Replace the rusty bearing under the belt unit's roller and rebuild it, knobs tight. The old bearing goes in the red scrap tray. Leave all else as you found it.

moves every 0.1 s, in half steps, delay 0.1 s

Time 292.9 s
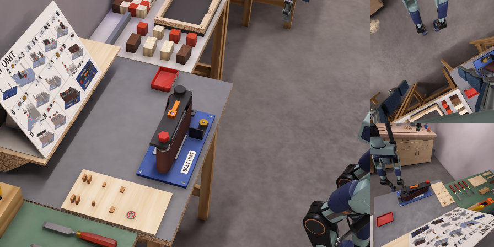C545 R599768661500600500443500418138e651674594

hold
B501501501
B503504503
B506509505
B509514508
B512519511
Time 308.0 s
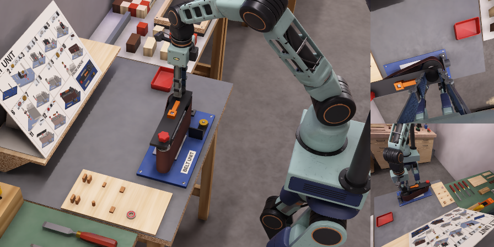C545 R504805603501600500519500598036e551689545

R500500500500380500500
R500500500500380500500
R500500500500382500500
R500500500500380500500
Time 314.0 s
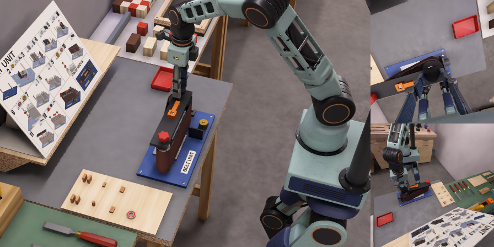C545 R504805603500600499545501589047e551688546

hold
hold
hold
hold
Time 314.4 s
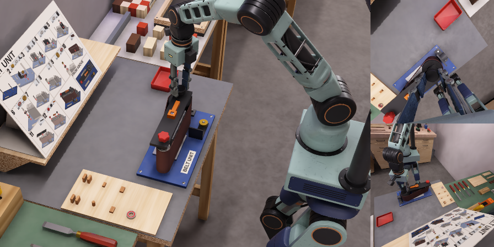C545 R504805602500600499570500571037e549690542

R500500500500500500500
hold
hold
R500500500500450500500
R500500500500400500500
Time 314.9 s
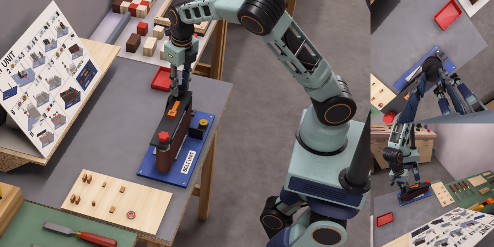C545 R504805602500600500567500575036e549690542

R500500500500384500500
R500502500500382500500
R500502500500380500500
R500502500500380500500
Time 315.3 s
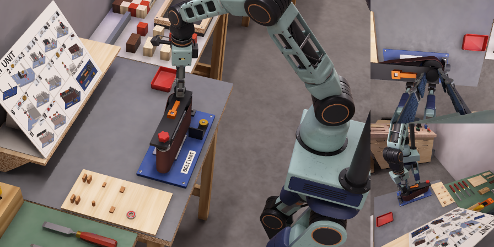C545 R504805603501600500486500599036e553687548

R500502500500380500500
R500502500500380500500
R500502500500380500500
R500502500500380500500
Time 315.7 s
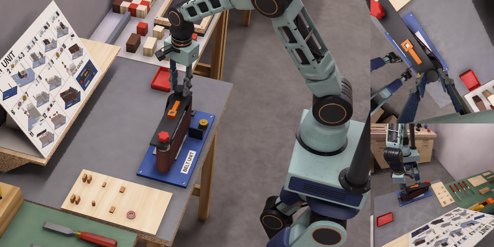C545 R503804603501600501414500550036e557685554

R500502500500380500500
R500502500500380500500
R500500500500382500500
R500500500500380500500
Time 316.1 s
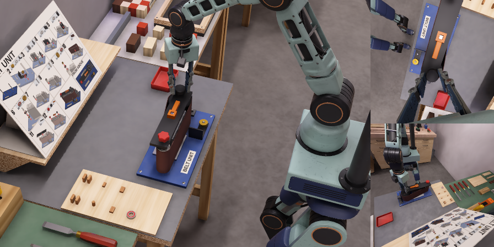C545 R503804603500600501407500464036e561684559

R500500500500380500500
R500500500500380500500
R500500500501382498500
R500502500501382498500
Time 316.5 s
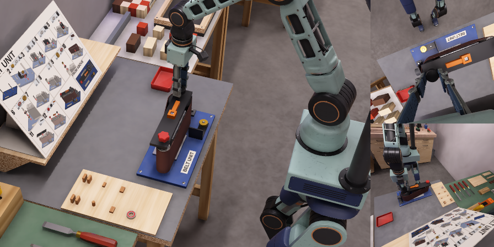C545 R503804602499600501470500405036e564683565

R500502500500380500500
R500502500500378500500
R500502500500378500500
R500502500500380500500
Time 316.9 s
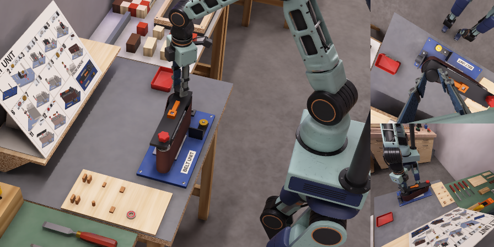C545 R503804602499600500556500417036e567684570

R500502500500380500500
R500502500500380500500
R500500500500380500500
R500500500500380500500
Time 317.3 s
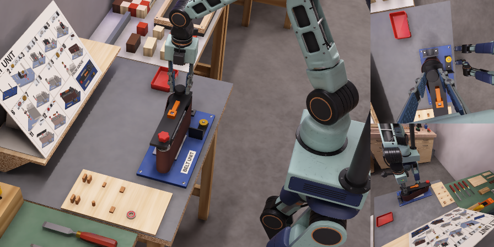C545 R504804602500600500600500492036e570684575

R500500500500380500500
R500502500500380500500
R500500500500382500500
R500502500500388500515e521514540
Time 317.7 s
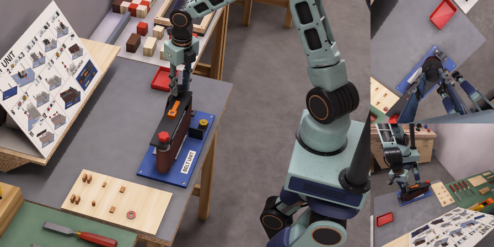C545 R504804602500600500568500573036e573686581

R500500500500430500510
hold
hold
R500502500500508500500
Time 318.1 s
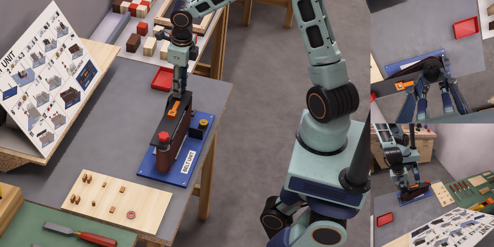C545 R504804603500600500532500595047e576688587

R500502500500550500500
R500500500500596500500
R498498499500616500500
R500500500500618500500
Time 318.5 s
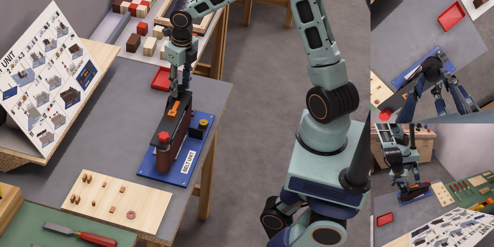C545 R504804602500600500572500569047e575687584

R500500500500620500500
R500500500500620500500
R500500500500620500500
R500500500500620500500
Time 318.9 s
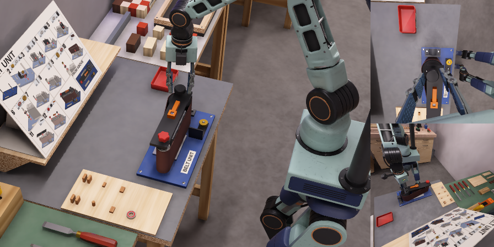C545 R504805602500600499599500487047e571685578

R500498500501620498500
R500500500501620498500
R500500500500620500500
R500500500502620501500
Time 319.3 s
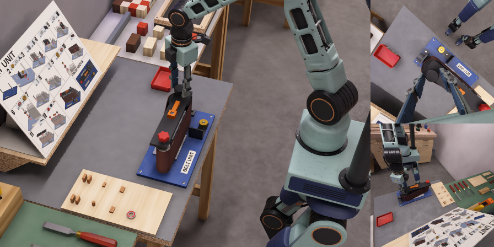C545 R503804602500600500552500415047e568684572

R500500500502620501500
R501500498500618500500
R500500500500620500500
R500500500500618500500
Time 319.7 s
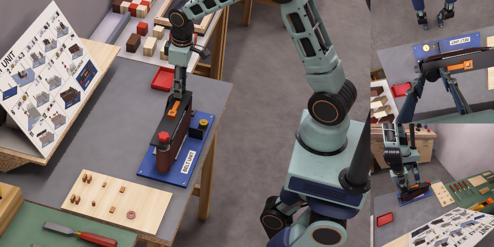C545 R503804602500600501465500406047e565683566

R500500500500618500500
R500500500500620500500
R500500500500620500500
R500500500500620500500
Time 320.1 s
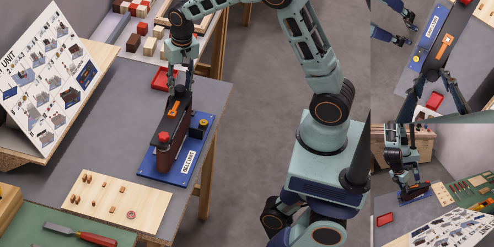C545 R503804603500600501405500468047e562684561

R500500500500620500500
R500502500500618500500
R500502500500620500500
R498500499500620500500e488504479
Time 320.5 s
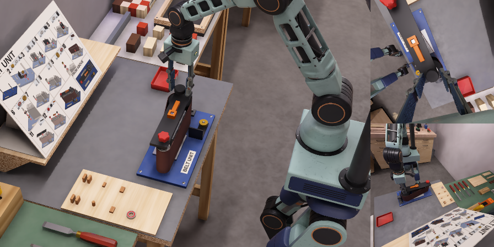C545 R503805603501600500416500554047e559684556

R498498499502620501500
R500500500502618501500
R500502500500620500500
R500500500500620500500
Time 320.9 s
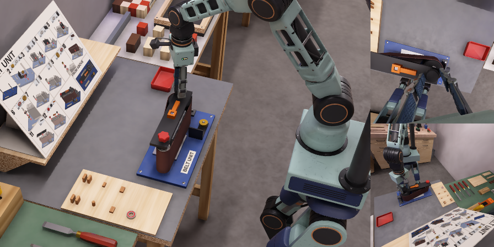C545 R504804603500600500490500599047e555686551

R500500500500620500500
R503502499500612500478e470520461
R500500500500570500500
R498500499500524500500
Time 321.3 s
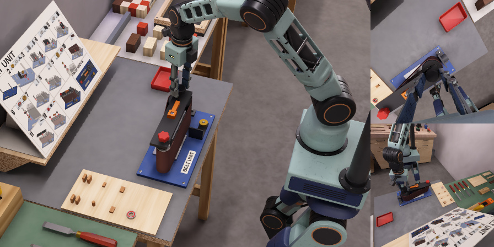C545 R504805602500600500567500574040e550689544

hold
hold
hold
R500500500500500500500
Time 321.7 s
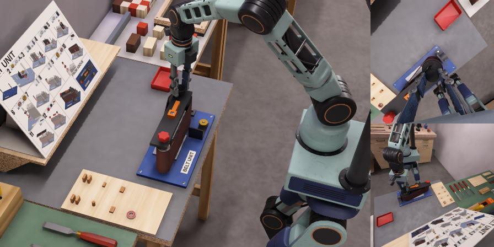C545 R504805602500600500570500572036e549690543

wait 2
R498498499500450500500
R498498499500400500500
R498498499500380500500
R498498499500378500500
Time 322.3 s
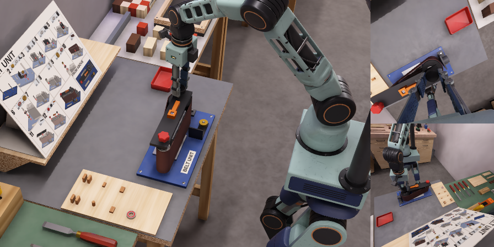C545 R504804603500600500541500591036e551688545

R498498499500380500500
R500496500500380500500
R498496499500380500500
R498496499500380500500
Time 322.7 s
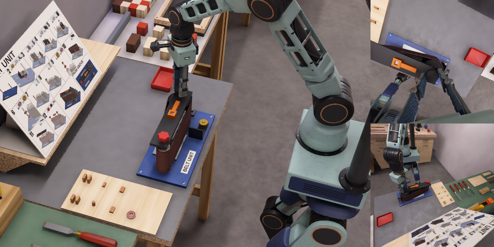C545 R504804603501600500454500589036e556686552

R500496500500382500500
R500496500500382500500
R500496500500380500500
R498496499500378500500
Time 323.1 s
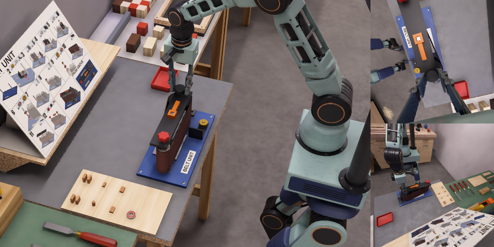C545 R503804603501600501402500520036e559684557

R498496499500380500500
R498494499498380499500
R500494500498382499500
R500494500500380500500
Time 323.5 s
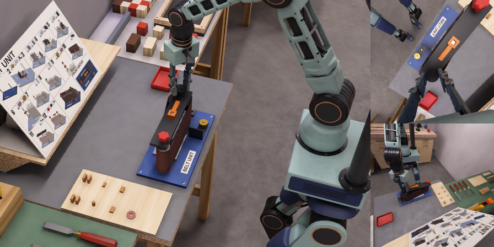C545 R503804603500600501424500435036e563683562

R500494500500380500500
R500494500500380500500
R500494500500380500500
R500494500500382500500
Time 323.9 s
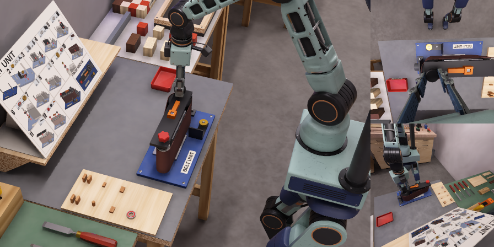C545 R503804602500600500504500400036e566683567

R500494500500382500500
R500494500500380500500
R500494500500380500500
R500494500500380500500
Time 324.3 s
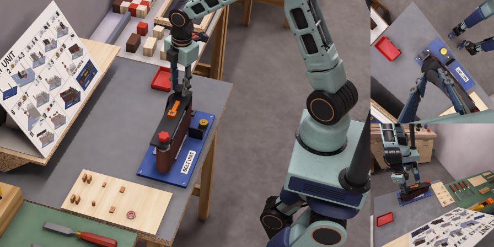C545 R503804602500600500580500440036e569684572

R500494500500380500500
R499494502500380500500
R500492500500380500500
R501498498500382500500
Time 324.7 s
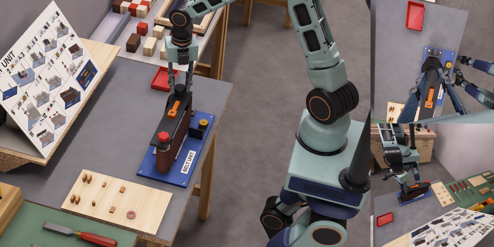C545 R504803602500600500597500526036e572685578

R501502498500382500500
R501502498498390499500e519516540
R500502500498430499500
R500500500500476500500
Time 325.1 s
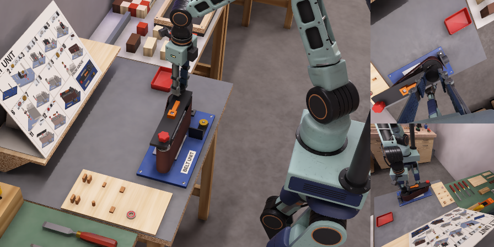C545 R504803602501600500543500590036e576687585

R501500498500496500500
hold
hold
R500490500500504500500e509500505
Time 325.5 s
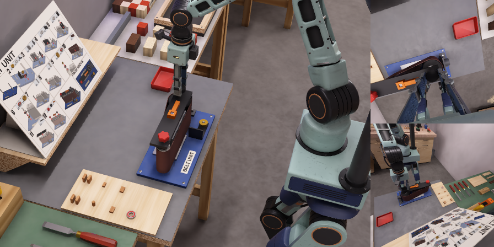C545 R504803603501600500532500595036e576687586

R499478497500512500500e513498504
R495476482500534500500e507490492
R491480457500558500500e496484472
R484482426500566500500
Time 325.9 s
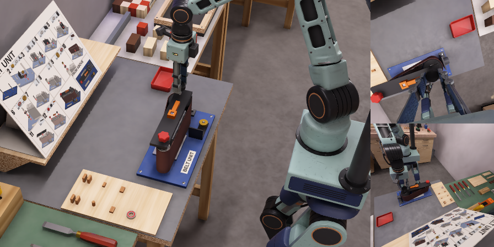C545 R504800601500600500543500590036e578686586

R479484401500564500500
R476486390500564500500e475478433
R475492389500566500500
R475496389498570499500
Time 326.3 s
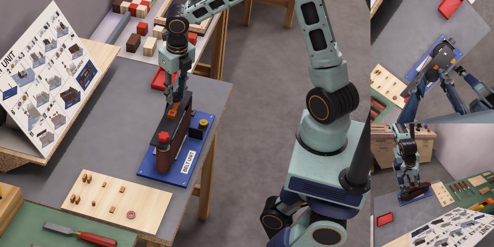C545 R500796581500600500581500559035e574682573

R476496390498574499500
R480494391500576500500
R483494390500578500500
R484494392499580502500
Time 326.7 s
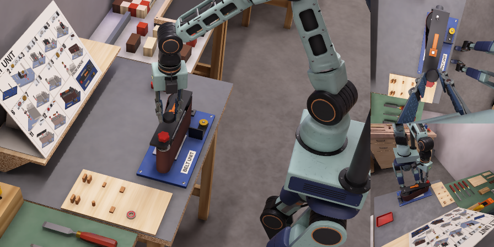C545 R495795557500600500600500509035e569680562

R482498393497582501500
R479512395498588499500
R480532399500596500500
R482560419499602502500
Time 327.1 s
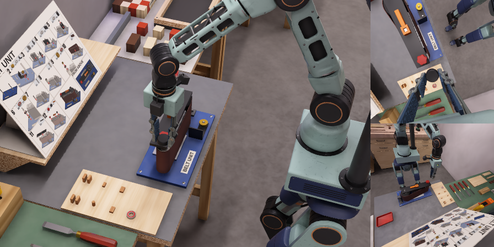C545 R491796533500600500586500449035e564681551

R487582441499604502500
R493600468499596502500
R499608485499586502500
R502604494499578502500
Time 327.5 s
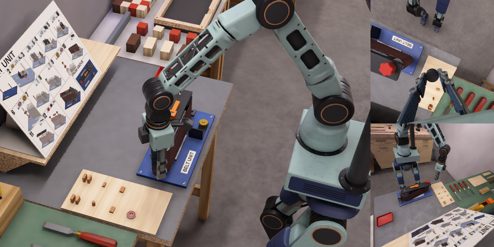C545 R488812520500600501528501404035e553687542

R498598499499570502500
R497578501499554502500
R497552501499536502500
R499524502500520500500
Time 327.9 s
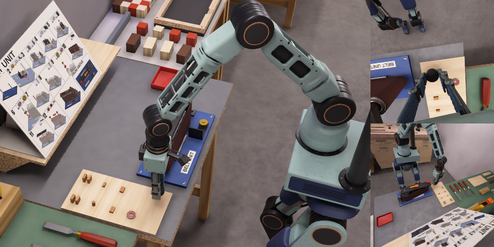C545 R487833520500600501478501402035e542696535

R501508503
hold
hold
R500506500
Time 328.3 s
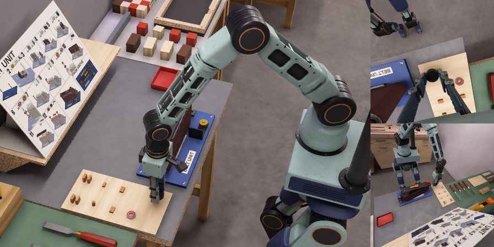C545 R487837520500600501469501405036e541698534

R500514500
R500518500
R500516500499500502518
R500510500
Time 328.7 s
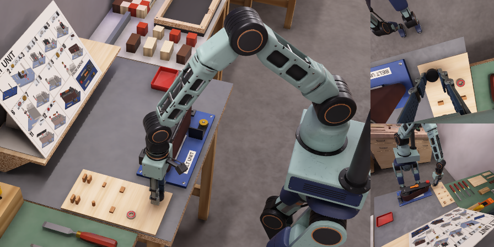C545 R487839520500600501470501405036e540699534

hold
hold
hold
hold
R500482500
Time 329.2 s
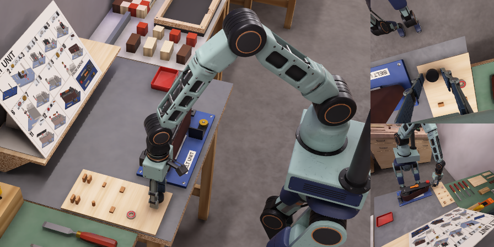C545 R487840520499600500470500405054e539700534

R500464500500504500500
R501452503500528500503
R501450503501554498500
R500446500501570498500
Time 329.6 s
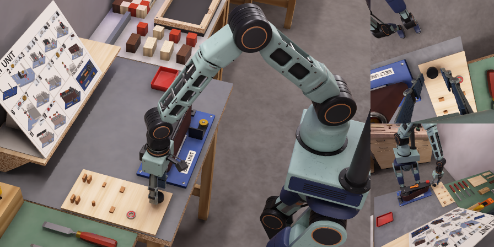C545 R487834520499600500461500408054e543696534

R498440499500578500495
R499432502500588500500
R498428506500596500500
R500430513500600500500
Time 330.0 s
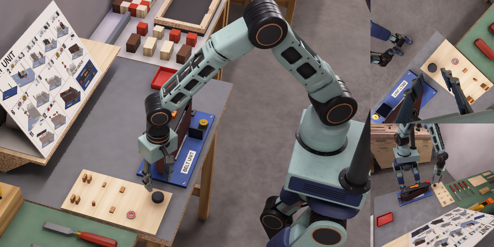C545 R487820521500600500417500445051e551689529

R500432521500604500500
R503442530500606500500
R506450535501606498500
R506460542501604498500
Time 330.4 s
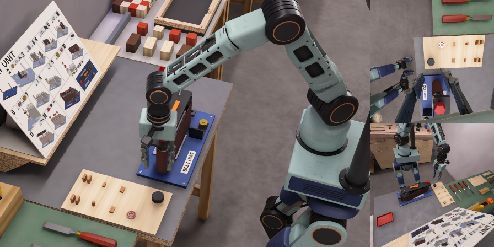C545 R488806526499600500402499519052e559684526

R504470545500598500500
R506482542500578500500
R505488537501560498500
R505490550501562498500
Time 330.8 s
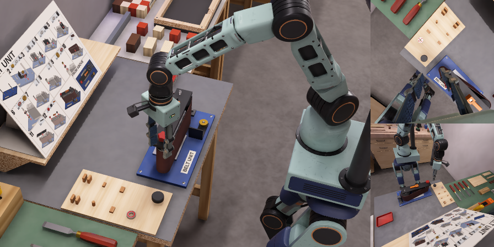C545 R490799535500600500438500578052e563682526

R506490567502574501500
R508494566502586501500
R507498551500590500500
R505504529500572500500
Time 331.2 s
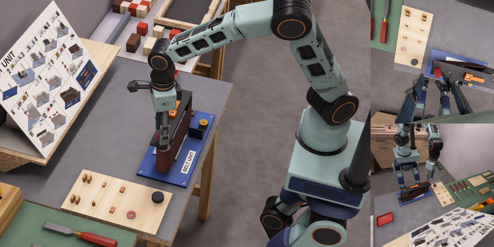C545 R491797547500600500487500599052e563682527

R504506514500550500500e492508479
R501506503501526498500
hold
R499500502502500501500
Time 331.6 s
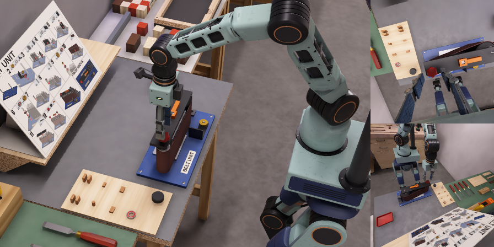C545 R492798550500600499527501596052e562683524

hold
hold
R501518498e491510489
R503534499e482518477
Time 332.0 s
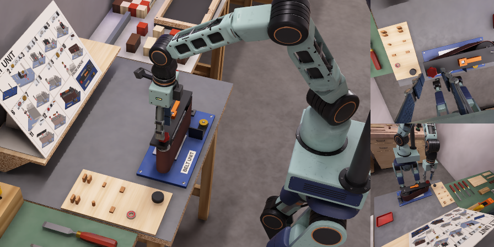C545 R492798550500600500528500596052e562683523

R501536498e479518479
R498528499e484514484
R501516498e490508491
hold
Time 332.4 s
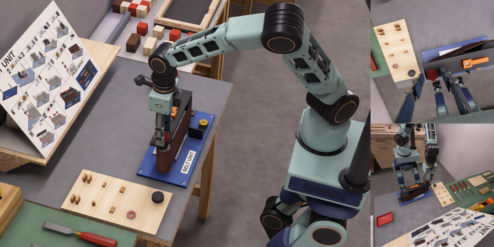C545 R492805550500600500527500596052e558687519

hold
R499500502500500500470
hold
R500500500
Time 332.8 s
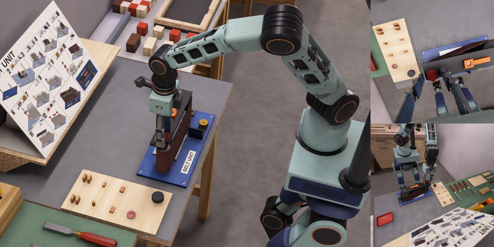C545 R492805550500600500527500596051e558687519

hold
hold
hold
hold
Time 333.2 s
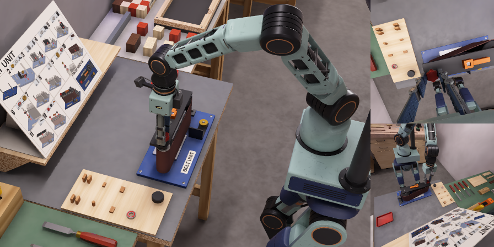C545 R492805550500600500527500596035e558687519

hold
R500500500500450500500
R500500500500400500500
R500500500500380500500
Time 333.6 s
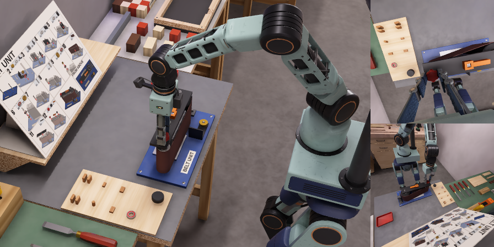C545 R492805550500600500514500599034e558686520

R503500499500382500500
R503500499500380500500
R500500500500380500500
R500500500501378498500
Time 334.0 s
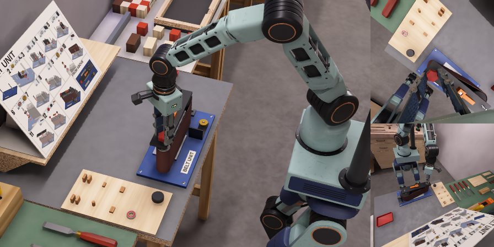C545 R492805551500600500432500573034e559684528

R500500500500380500500
R500500500500382500500
R500500500500382500500
R500500500500380500500
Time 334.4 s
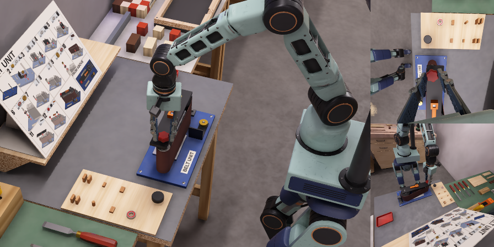C545 R491805551500600501400500491034e560682535

R500498500500380500500
R500498500501382498500
R500498500501382498500
R500498500501380498500
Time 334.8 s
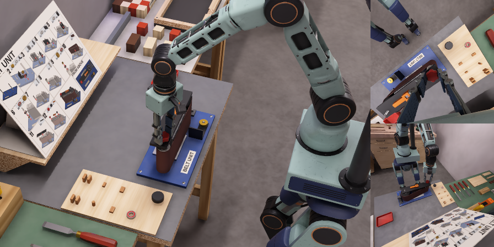C545 R491805550499600500444500417034e561682541

R500498500501378498500
R500498500500380500500
R500498500500380500500
R500500500502380501500
